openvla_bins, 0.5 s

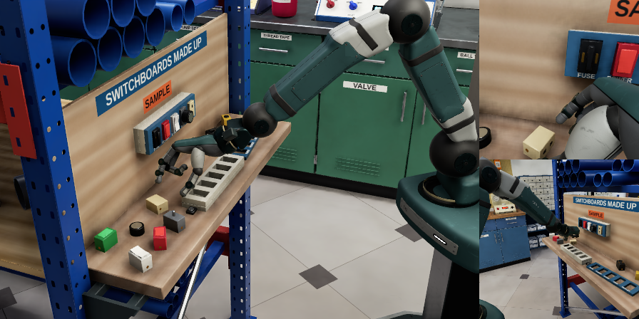R -147 53 1269, -44 89 -6, -83 -39 40, 34, tips 15 13 124, 15 81 126, 7 44 74. Base. Camera 1551, -1 -89 -47

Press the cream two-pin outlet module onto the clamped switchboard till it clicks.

119 129 136 82 157 142 91 128 128 128 128 128 128 128 128 128 128 128 128
